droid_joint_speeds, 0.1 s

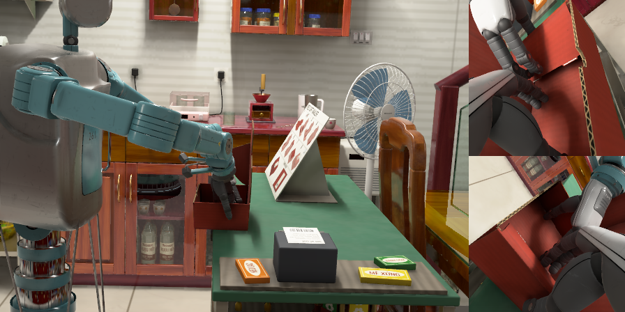R joints 89 26 -101 96 80 -36 -25, 495 4 47, 26 1 -97, -3 100 0, 50, tips 15 14 125, 21 79 125, 4 80 125. L joints 54 44 -64 110 53 -55 -2, 481 119 16, 11 5 -99, -51 86 -1, 90, tips 15 6 124, 21 -99 125, 4 -99 125. Torso joints 267. Base. Camera 565 -1669 510, -4 98 -19, 100 4 4

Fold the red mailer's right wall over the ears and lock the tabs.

[-0.02, 0.01, 0.02, -0.05, 0.13, -0.02, -0.13, 0.49, 0.003, 0.023, -0.002, 0.000, 0.000, 0.000, 0.000, -0.025, 0.000, 0.00, 0.00, 0.00, 0.00, 0.00, 0.00, 0.00, 0.21, 0.000, 0.000, 0.000, 0.000, 0.000, 0.000, 0.000, 0.000, 0.000, 0.000, 0.000, 0.000, 0.00]
